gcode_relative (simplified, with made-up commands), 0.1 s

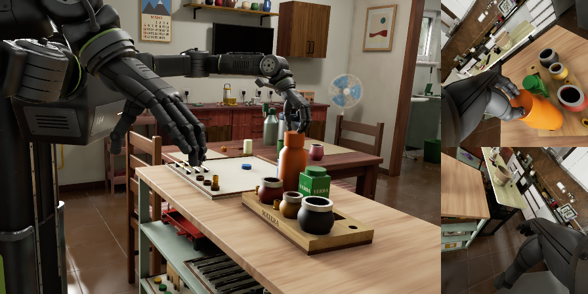R 352 -425 313, 2 1 -100, 98 -18 2, 81, tips 13 -17 100, 18 95 101, 3 95 102, -10 96 99, -24 93 82. L 573 271 244, 1 0 -100, -78 62 -1, 24, tips 12 -21 104, 19 -58 105, 5 -58 105, -8 -34 55, -18 -33 50. Base. Camera 479 -873 426, -11 97 -21, 99 12 4

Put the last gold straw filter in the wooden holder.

T2 G91 G1 X0.0 Y0.0 Z0.0 A0.0 B0.0 C0.0 S32.9
T2 M100 (thumb) 0.1 1.6 -0.1
T2 M100 (index) 0.5 -2.6 1.1
T2 M100 (middle) 0.7 -1.6 0.5
